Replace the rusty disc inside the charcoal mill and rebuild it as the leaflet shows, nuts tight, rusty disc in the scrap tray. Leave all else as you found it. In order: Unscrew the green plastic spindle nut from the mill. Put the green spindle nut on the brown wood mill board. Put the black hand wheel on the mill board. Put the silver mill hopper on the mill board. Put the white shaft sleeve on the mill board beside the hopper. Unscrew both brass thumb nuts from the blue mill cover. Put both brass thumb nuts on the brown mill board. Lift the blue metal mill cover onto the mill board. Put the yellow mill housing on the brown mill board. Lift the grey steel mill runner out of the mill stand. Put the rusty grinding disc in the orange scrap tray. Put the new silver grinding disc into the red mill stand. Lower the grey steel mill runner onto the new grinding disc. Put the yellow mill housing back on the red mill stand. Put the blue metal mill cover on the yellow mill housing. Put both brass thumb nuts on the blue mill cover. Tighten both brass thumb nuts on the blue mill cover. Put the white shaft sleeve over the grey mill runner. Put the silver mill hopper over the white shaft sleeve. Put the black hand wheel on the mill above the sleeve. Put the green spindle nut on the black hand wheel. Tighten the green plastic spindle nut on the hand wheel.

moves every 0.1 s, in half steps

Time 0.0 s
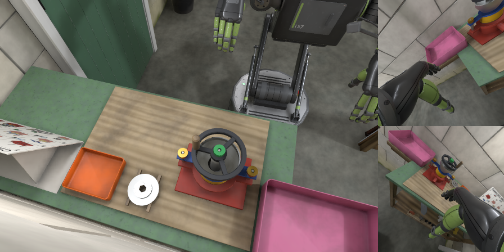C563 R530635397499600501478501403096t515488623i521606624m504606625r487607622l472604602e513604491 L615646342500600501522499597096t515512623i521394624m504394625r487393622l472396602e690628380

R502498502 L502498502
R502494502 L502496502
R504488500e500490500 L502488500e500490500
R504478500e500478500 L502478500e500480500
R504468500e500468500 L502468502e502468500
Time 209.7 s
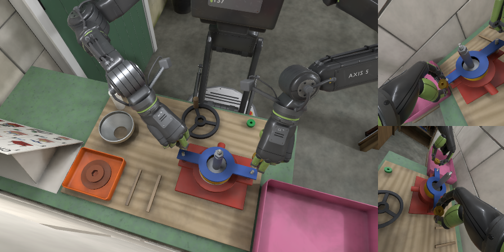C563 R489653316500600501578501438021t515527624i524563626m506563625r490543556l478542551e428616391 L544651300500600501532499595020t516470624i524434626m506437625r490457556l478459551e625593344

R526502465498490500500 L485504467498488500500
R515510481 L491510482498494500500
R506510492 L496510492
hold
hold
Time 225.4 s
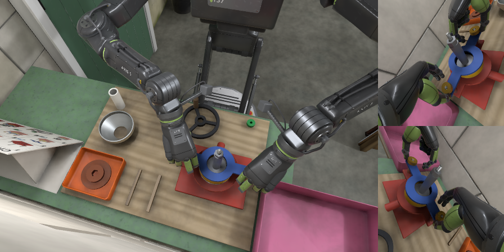C563 R497663308500600500533500405044t514516624i523575625m506575625r490540566l479539559e435617385 L541661290500600500577500564044t516484625i524425625m507425625r490460566l478461559e623599343

R469498517500496500500 L504498534500496500500
R465498514500472500500 L500498536500472498500t500499500
R486496509498444500500 L497496518500446498500t501501500e490486496
R496498504498432500500 L496496506498432500500
R502498504500434498500i501498500 L500496502498434502500
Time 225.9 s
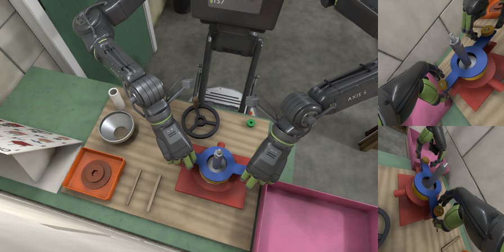C563 R492663309499600500562500421043t515519624i522579625m506575625r490540566l479539559e431617388 L541661295501600500552499586041t514481624i524425625m506425625r490460566l478461559e624597343

R508496506500456498500i502496500 L500496502498458502500
Ri502494500
R511496513 L502496506500498500500
Ri503494499
Rt500504500i504494499m500495500 L502496504t501495500i500505500m500505500
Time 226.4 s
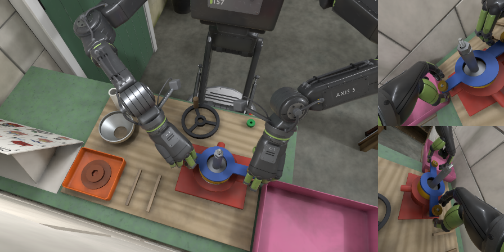C563 R491663308499600499575500433043t515519624i520578626m506575625r490540566l479539559e432618388 L541661295500600500535500594042t514482624i524425625m506425625r490460566l478461559e622597343

Ri504495499
Ri503496500m500495500 Li500505500m500505500
Rt499503500m500495500 Lt500496500i500505500m500505500
Rt499503500m500495500 Li500505500m500505500
Rm500495500 Lt500501500i500505500m500505500
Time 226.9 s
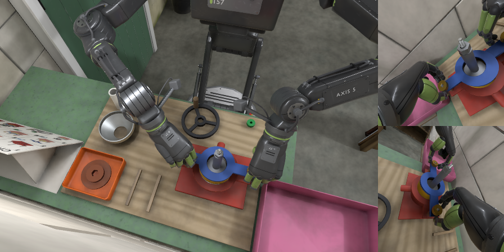C563 R491663308499600499574500433035t515524624i520579626m506567625r490540566l479539559e431617388 L541661295500600500535500594028t515476624i524433625m506433625r490460566l478461559e622597343

Rt500503500i503500499m500495500 Li500505500m500505500
Rt500503500m500495500 Li500505500m500505500
Rt500503500i503500500m500495500 Li500505500m500505500
Rt501499500i501500500m500499500 Lt500498500i500501500m500501500
Rt502511497i500494499m500494497r500500499l500500499 Lt501490498i499505498m500504497r500500499l501500499
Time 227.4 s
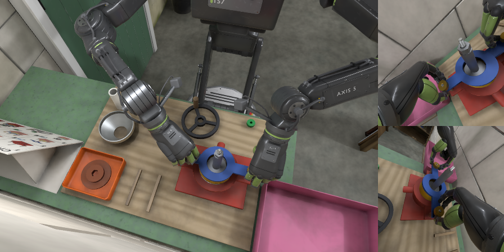C563 R492662310500600499575500434031t514525624i524579625m506563626r490540566l479539559e432618388 L541661295500600500535500594025t515478624i524437626m506438626r490460566l478461559e622597343

Rt503524492i499487498m500488494r500500497l500500498 Lt502479495i498510496m500509495r500500497l501499498
Rt504533487i499484497m499485492l501500497 Lt503469489i497516494m499514493l501499497
Rt504531488r500500497 Lt503469488m499515493r500500497
R504498502500502500500t503530489i499492499m499482492r500500497l501501498 L502498502500504500500t503469488i497517493m499516493r500500497l501500498
R504498502500520500500m500481492r500500497l500500498 L500498502500520500500l500500498
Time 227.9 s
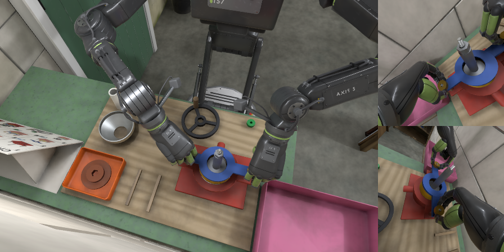C563 R492663310500600500575500434019t515530623i523566623m505562625r490540562l479539556e432618388 L541661295500600500536500593019t515473624i524439625m505439624r490460562l479460556e622597343

R504498502502538500500r500500497l500500498e494488504 L500498502500536500500r500500497l500500498
R504498502502546500500t503530488m499481491r500500497l500500498 L502498502500544500500t502469488m501515493l500500498
R504500502500548500500 L502498502500548500500t500469488r500499497l500499498
R504500502500548500500r500501498l500501498 L500498504500548500500
R504500502500546500500 L500498504500546500500t495469488i497518493m501513494r500499498l500499498
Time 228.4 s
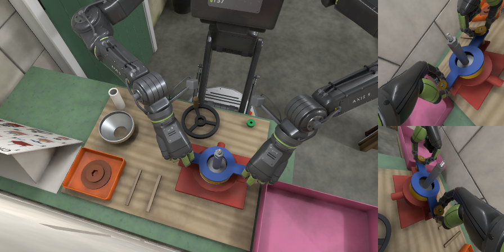C563 R492662310500600500544500410019t513529624i523565624m508562626r490540558l479540553e430616389 L541661294501600500568500573018t522473624i524438625m505442624r490459558l478460553e626597344

R504500502500534500500 L500498504500534500500
R500498502500488500500t506531487i500495498r499501499l500501499 L500498504500488500500t492469488m500511495r500499498l500499499
L498498506
hold
Rt503530488i499494498r500501499l500501499 Li497519493r499498499
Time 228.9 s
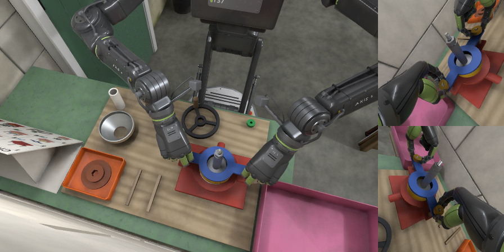C563 R492662310500600500542500409019t516530624i523565624m508562626r490541557l478541551e430616389 L542661294500600500570500571017t515472624i523438625m506442624r490458556l478458551e626597345

hold
L500498504500506500500
L500498504500522500500
L500498504500536500500
L498498504500542498500
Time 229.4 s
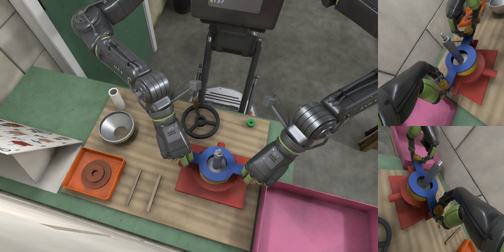C563 R492662310500600500542501409019t516530624i523565624m508562625r490542556l478542551e430616389 L542661294500600499582500558017t516472624i522437626m506443624r489457556l478458551e626598345

L498498506500536500500i498521492m500509495
L498498506500522500500
hold
hold
R502498502500520500500
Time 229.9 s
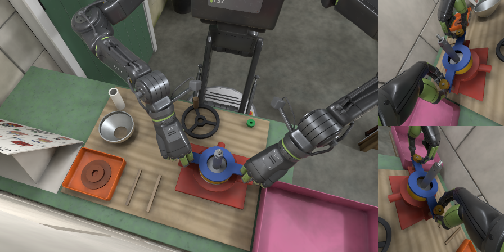C563 R492662310500600501540501409019t516530624i523565624m508562625r490542556l478542551e430616389 L542661294500600499588501547017t517472624i523437626m506444624r489457556l478458551e626599345

R502498504500538500500 Lt496470488m500507496
R502498504500546500500
R502498504500548500500
R502498504500550500500
R502500504500550500500m497479490r500501499
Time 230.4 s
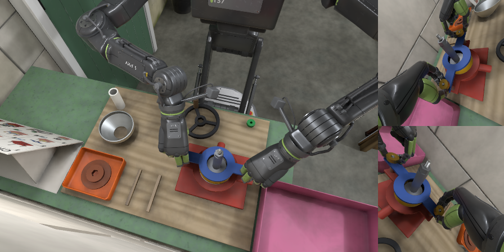C563 R492662310500600500500500400019t512530623i523565623m508563626r490542556l478542551e433617386 L542661294500600499588501547017t517472624i523437626m506444624r489457556l478458551e626599345

R500500504500548500500 Lt495470488
R500500504500546500500t509529489
R500498502500536500500t509528488i499493498m504487493
R502498502500526500500t510527489i498491498m505489495
R502498502500520500500e515496489
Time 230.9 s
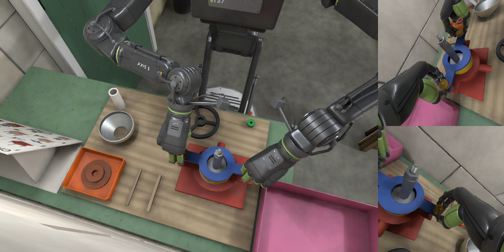C563 R491663311500600501468501405016t513532623i524568624m506558624r490543555l478542550e438619383 L542661294500600499588501547017t516472624i523437626m506444624r489457556l478458551e626599345

R506498500498516498500i497489496m500487493
R508498500498516498500 Lt494470488m500506497
R508498500498518500500
R508498500500530500500
R508498500500538498500
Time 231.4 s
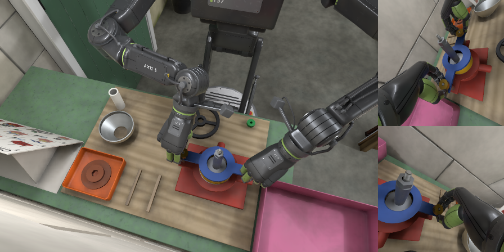C563 R491663311500600501449501414014t510533623i523566623m505558624r490543555l478542550e442619380 L542661294500600499588501547017t515472624i523437626m506443624r489457556l478458551e626599345

R508498500498534498500
R508498502498524500500t512526489
R508496500498518500500
R508496498498516500500t513527489i498485496m500489496
R508496496498516498500
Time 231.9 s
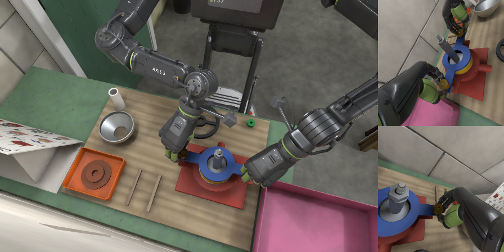C563 R491663312500600501433500425009t510536622i523567624m505553622r490543555l478542550e447620378 L542661294500600499588501547017t515472624i523437626m506443624r489457556l478458551e626599345

R508496496498516498500
R508496496498516500500t509529487i499487497m500488494
R510498498498518500500
R512496497498516498500
R516496497498514498500t511523490i498487496m497489495e521496489
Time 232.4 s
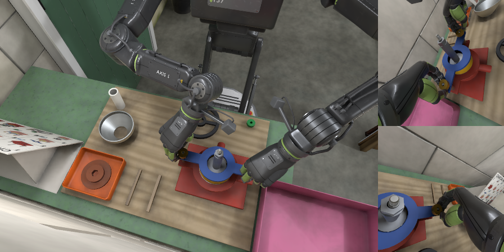C563 R491663312500600501423500436000t507544620i524566624m508550622r490543555l478542550e450621376 L542661294500600499588500547017t515472624i523437626m506443624r489457556l478458551e626599345

R516496497498516498500e521488487
R514496497498514498500e519486487
R512496497500508498500
Ri498486496
Rm502488493
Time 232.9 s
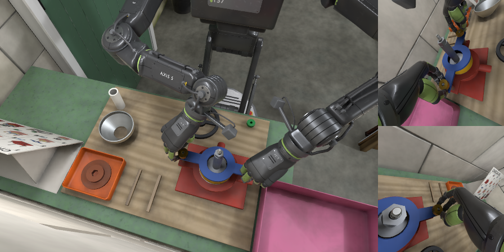C563 R491663312500600501418501443000t505544620i524567625m503551624r490543555l478542550e453619374 L542661294500600499588501547017t515472624i523437626m506443624r489457556l478458551e626599345

hold
Rt513520491
R510492498t511510496i498492498m499496497r500499502l501499502
R510490498t509490503i499501500m500510501r500499504l501499503e502488496
R510490496t508475504i500508500m501521501r500498508l501497506e502480494
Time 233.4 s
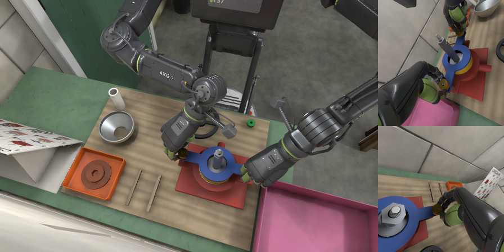C563 R491662312500600501418501443005t506541621i523568625m506556624r490542558l479541553e452618374 L542661294500600499588501547017t515472624i523437626m506443624r489457556l478458551e626599345

Rt509472504i500509500m500524501r500499505l501498507e502480494
R508494496498498500500t511476502i500508500m499520500
R502496498498496500500t504491501i500503500m499510500r500500502l500500503
R500496498498486500500t500499501m500501501
R498496500500472500500t499503501i500499501m500497501r500500502
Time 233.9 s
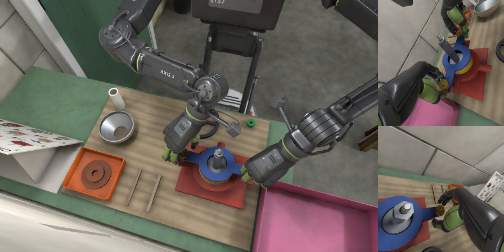C563 R493662310500600500423500436046t516516625i524576625m506578625r490541564l479539559e452615374 L542661294500600499588501547017t515472624i523437626m506443624r489457556l478458551e626599345

R498498502500450500500t499503500i500499500r500500502
R500498502500432500500i500499500m500498500 Lt494471488m500506498
R498498504498418500500
R498496504498410498500
R498496504500408498500
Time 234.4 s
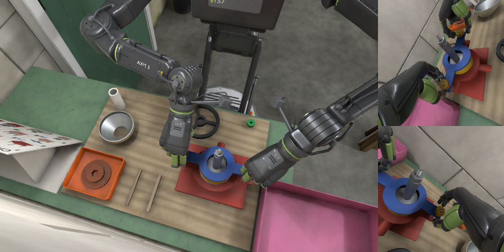C563 R493662310500600501482501402042t515519624i524575625m506575625r490541566l479539559e438615382 L542661294500600499588501547010t505465621i523437626m506444625r489457556l478458551e626599345

R500496502500406498500
R500496504498410498500e465492528 Lt515478492i497522492m499514492
R500494506496414498500 Lt514489497i497520493
R500494504498416498500 Lm499513493
R502494502498418498500 Lt513489497i496520493m500515493
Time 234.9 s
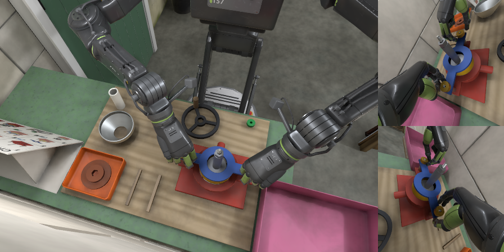C563 R492662310499600501559501420042t515519624i524575625m506575625r490541566l479539559e430613388 L540660293500600498589501546000t503450616i523443626m503445625r489457556l478458551e626599344

R504494502498436498500 L507502512t514488496i497520492m501516492
R504496504498468500500 Li498521492
Lt513488495i498522491m499518490
Lt512487495m498519490
R500496504500500500500
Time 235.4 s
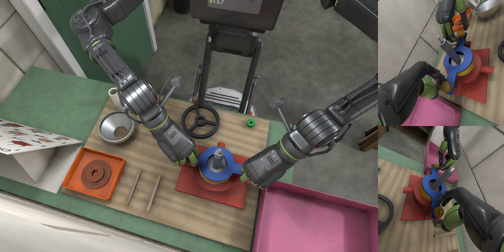C563 R493662310500600500575500434042t515519624i524575625m506575625r490541566l479539559e431614387 L540660293499600498589502547000t506448617i525444627m508445626r489457556l478458551e626599344

Lt512486494i494522491m497520490
R502496504 Li494523491
Lm497521489
Lt512485493i493523490
Lt512484493m497522488
hold
R504496506
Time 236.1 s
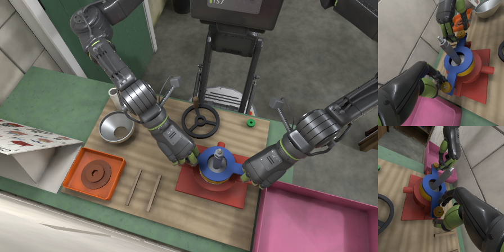C563 R493662310500600501575500434042t515519624i524575625m506575625r490541566l479539559e431614387 L540660293499600498588502547000t506448618i526445627m508445627r489457556l478458551e626599344

hold
Lt512483491i492523490m496523487
hold
hold
R504498504t500505500i500496500m500495500 L507502512t511487494i494519492m497519489r500501501
L506500508t509505502i498504498m499504495r500502504l501502502
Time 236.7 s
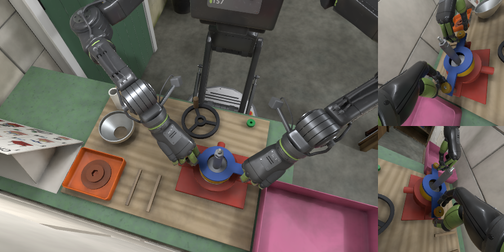C563 R493662310500600500575500434038t515521625i524573625m506573626r490541566l479539559e431614387 L540660293499600498589501547000t507449618i525446627m507445628r490457556l478458551e626599344

R504500504i500496500m500495500 L506498508t507525506i501485500m499486498r500502507l501502506
Rt500504500i500496500m500495500 Lt506532506i500480500m500481498r500502508l501502507
R502498502t499504500i500496500m500495500 L508500510502500498500t507537507i500479499m499483499
Rt499504500i500496500m500495500 Lt509541506i498489498l500501502
Rt500505500i500496500m500494500 L511502517t512543506r500500502l500500501
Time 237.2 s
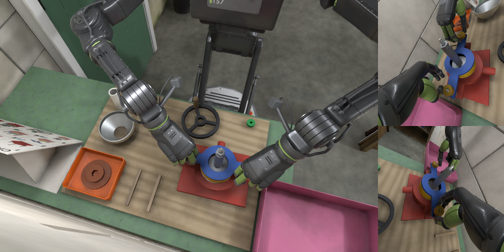C563 R493662310500600501575500434025t515527625i524567625m506566626r490541566l479539559e431614387 L539659293500600498589501546022t509461619i524425625m506425625r490460565l478461559e625599344

Rt500505500i500496500m500494500 L515504519t513544504i499500500l500500501
Rt500505500i500501500m500499499 L517504519t514543503
Rt500501500i500498500m500497499 L515508519t514542500
Rt501513496i499492498m500491496r500500499l500500499 Lt516532498
Rt503524491i498486496m499485494r500500497l500500497 L500498504t500492501
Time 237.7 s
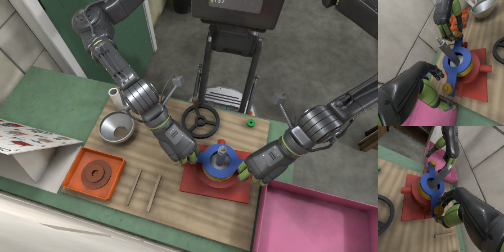C563 R494662310500600500576500434021t514531624i524567626m507566626r490541565l479539559e431614387 L542660296500600499589500546070t526509622i523425626m506425625r490460566l478461560e627599345

R500498502500498500500t505531487i497483494m499480491l501500497 Lt493477502
Rt505531486i497482494r500500497 Lt492475502
Rr500500497l501501498 Lt494485500
Rl500500498 Lt496491500
Rr500500497l500500498 Lt498491499
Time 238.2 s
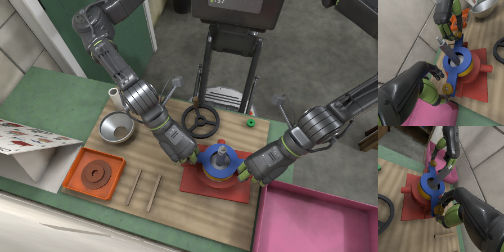C563 R494662310499600500576501435019t514532624i524566625m506564626r490541561l479540555e432614387 L542660295501600500589500546046t514486625i523425626m506425625r490460566l478461560e626599345

R498496504500504500500r500500497l500500498 L498496502t499492499
R498496504500520500500 Lt500492499
R498496504500538500500t506530487r500501497l500501498 Lt501492499
R498496504500546500500 Lt502492499
R498498502500548500500 Lt502492499
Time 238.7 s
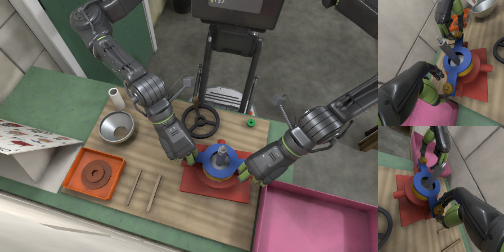C563 R494662310500600500556500417019t512531624i524565625m507565626r491541557l479541552e430613388 L542660295501600500589500546044t513483624i523425626m506425625r490460566l478461560e627599345

R496498502500548500500t508531486r499501499l500501499e500490498
R496498502500548500500 Lt503492499
R496498502500548500500
R494498502500546500500t511531487i497485495r500501499
R496498502500484500500t513532487m498480491 L498498504
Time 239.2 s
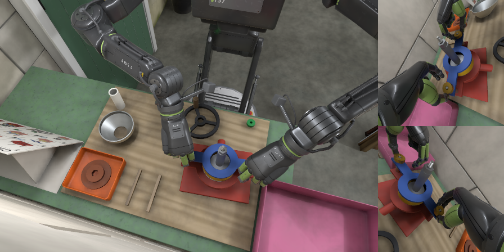C563 R494662310500600500522500403018t509531623i524564625m507565626r490542556l478542551e431613387 L542660295501600500589500546043t514482624i523425626m506425625r490460566l478461560e626599345

Lt503492500
Rt514532486m499481491
L494496502
Lt504492499
R498498504500506500500 L498498506
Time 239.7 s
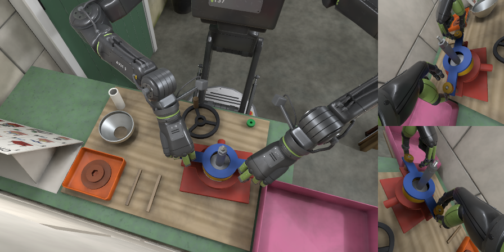C563 R494662310500600500536500407019t513531624i524565625m507564626r490543556l478542551e430612388 L542660295501600500589499546042t515482625i523425626m506425625r490460566l478461560e627599345

R498498504500512500500 L499498512
R498498502500514500500 L501498516
L503496518t504494499
L505496518
L505498518t505497500
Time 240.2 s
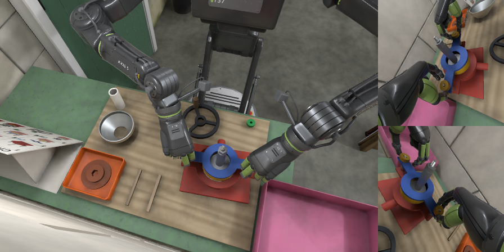C563 R494662310500600500530500405019t512531624i524564625m507564626r490543556l478542551e431613387 L544660298501600499589500546037t516477624i523425626m506425625r490460566l478461560e629599346

L503498514t504499500
Rt513533485i497484494 L502498508t500502500
Lt497505501
Lt497505501
hold
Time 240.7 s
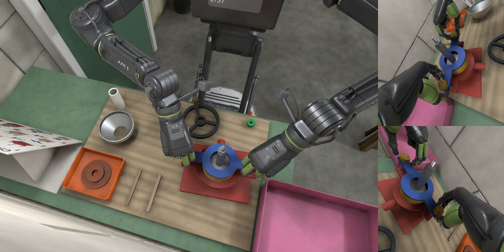C563 R494662310500600500530500405019t512531624i524564625m507564626r490543556l478542551e431613387 L545660300501600499589500546041t516480625i523425626m506425625r490460566l478461560e630599347

R498498504t514533485 Lt499502500
hold
hold
Rt509519494i498491497m499489496 Lt499494500i500506500m500505500
Rt501502500i500499500m500499500 L500496502
Rt500498500i500502500m500502500 Li500506500m500505500
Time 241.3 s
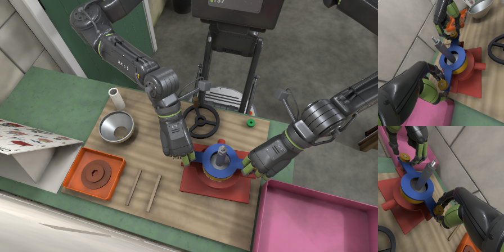C563 R494662310500600500530500405020t512530624i525565625m507565626r490543556l478542551e431613387 L545660300501600500589500546034t515477625i523429626m506428625r490460566l478461560e630599347

R498496502t500496500i500504500m500503500 Lt500495500i500506500m500505500
R500480504t501491500i499509500m500508499r500499502l500499501 L498498502t500495500i500506500m500505500
R500458504t502486500i499514500m499513499r500499504 Lt500495500i500506500m500505500
R496438508t502490500i499509500m499509499r500497504l501498505 Lt500499500i500501500m500505500
R487434515t502495500i500502500m499504500r500499506l501499504 Li500500499m500505500
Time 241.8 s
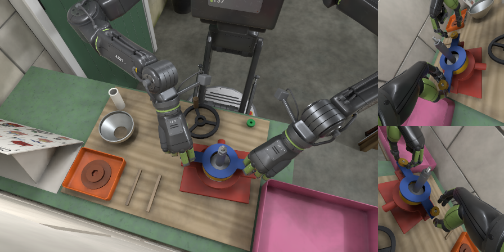C563 R493654311500600500529500404046t514517624i524579626m507578625r490541559l478540553e430609387 L544660299501600499589500546024t515473625i524434626m506435626r490460566l478461560e630599347

R471448533500504500500m500499500r500499503e471472525 Lt501492498i500506498m500503499
R452470550500508500500r500500502l500500502e456482544 Lt502480494i499513496m500508496r500500497l501500498
R435488565500510500500t500501500r500500502e445494564 Lt503473491i498516496m499511495
R425496573502510500500l500500502e443500576 Lt502475491m499511495r500500497l501499497
R423498577502510500500r500500502e444494584 Lr500500497l501499497
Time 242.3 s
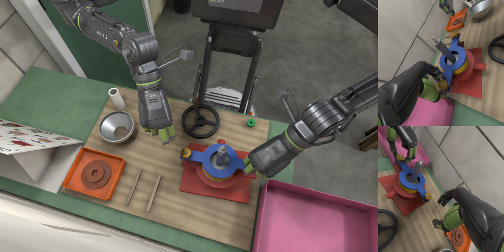C563 R479647324500600500522500403045t515517624i524577626m507577626r490540564l478539557e418605401 L544660299501600500589500546020t515471624i524436626m506436625r490460563l479461557e630599347

R422500579500510500500r500500502l500500502
R423498577500510500500r500500502 Lr500500497l500500498
R423498577502510500500 Lr500499497l500500498
R423500577502512500500
R423500577500512500500 Lr500499497l500499498
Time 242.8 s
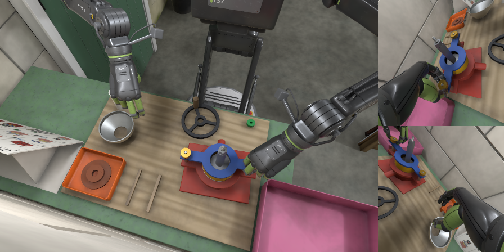C563 R458647344500600500512500401045t515517624i524577626m507577626r490540566l478539559e406604428 L544660299501600500589500546020t515471624i524436626m506436625r490459559l479460554e630599347

R425498577500510500500
R425498577502510498500
R423500575502512498500 Lr500499498l500499498
R425504573500512500500
R435520563500510500500
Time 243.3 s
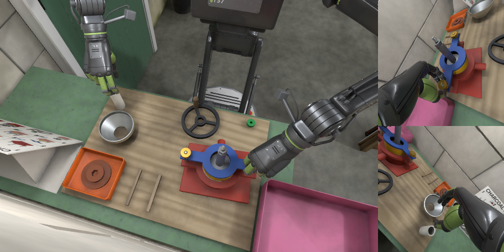C563 R437648364500600500502500400045t515517624i524577626m507577626r490540566l478539559e406600459 L544660299501600499589500546020t514471624i524436626m506436625r490458556l478458551e630599347

R450538550500508500500 L500498502500502500500
R469558531 L500498502500516500500t503474491i497515495m500511495r500499500
R485568517 L500498502500532500500t504471489i497516494m500513494
R496558508 L500498502500542500500t504472490m500512495
R498538502 L502496502500540500500t504475492i498514496m500510496
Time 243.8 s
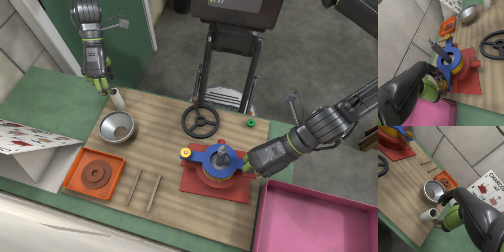C563 R429662372501600500498500400045t515517624i524577626m507577626r490540566l478539559e408598468 L544660299500600499596500528020t514471624i524437626m506437625r490457556l478458551e629601346

R500518500 L502496502500526500500t504472490i498515495m500511495
R502504502 Lt503475491i498513495m500510495
Li497514495m500510496
Lt503474491
Lt503471489i497516495m500512495
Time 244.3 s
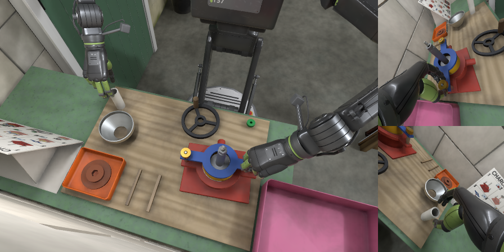C563 R429665372500600500498500400045t515517624i524577626m507577626r490540566l478539559e408598468 L544660299500600499599500517020t515471624i524437626m506437625r490457556l478458551e628603346

Lt503475491i498514495m500510495
Lt503472490i497515495m500512495
Lt504469488i497517494m500513494
Lt504466486i497519493m500514493
Lt503473490i497515495m500511495
R502498500 Lt503472490
Lt504469488i496517494m499513494
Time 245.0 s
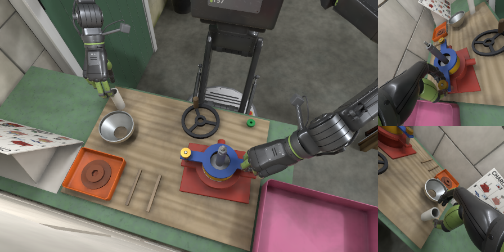C563 R429665372500600500498500400045t515517624i524577626m507577626r490540566l478539559e408598468 L544660299500600499599500517020t514471624i524437626m506436625r490457556l478458551e628603346

R500498500 Lt504475491i498514495m499510495
hold
hold
Lm500510496
L500498502500510500500
L502498502500528500500e480502489
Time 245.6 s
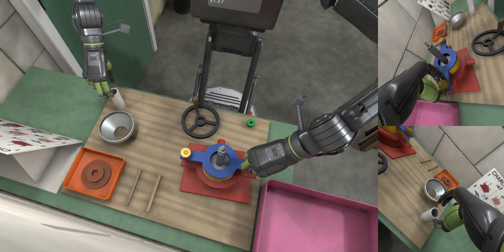C563 R429665372500600500498500400045t515517624i524577626m507577626r490540566l478539559e408598468 L544660299500600499599500514020t515471624i524437626m506437625r490457556l478458551e627603345

L502498502500540500500
L502498502500544500500
L502496504500546500500
L502498504500546500500t502474491i497515495
L502498504500546500500t502471489i497517494m500512495
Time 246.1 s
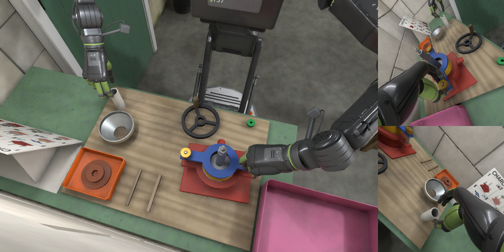C563 R429665371500600500498500400045t515517624i524577626m507577626r490540566l478539559e408598467 L544660299500600499597500475020t517471625i524436626m506437625r490457556l478458551e620605342

L502496502500546498500t501468487i497519493m500513494
L502498502500544498500t501466486m500514494
L504498502500544500500
L504496504502536500500t499466486m500513494
L502498502500500500500
